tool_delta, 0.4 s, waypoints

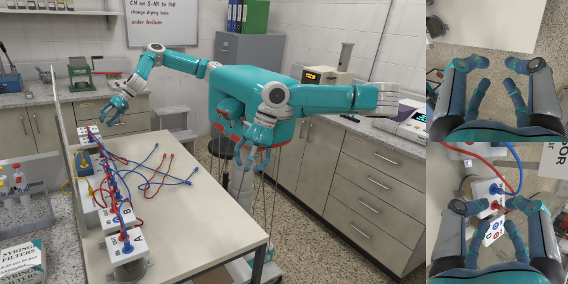R -452 463 1116, -60 72 -35, -79 -47 40, 35, tips 0 -24 123, 25 0 123, 0 24 123, -24 0 123. L 119 405 682, -26 95 -16, 25 22 94, 34, tips 0 24 123, 23 0 123, 0 -24 123, -23 0 123. Base. Camera 649, 2 44 90, 100 -4 0

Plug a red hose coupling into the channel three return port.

R494480456506483482501t500500500i500500500m500501500r499500500 L500500500501501500499t500500500i500500500m500500500r500500500 B500500500
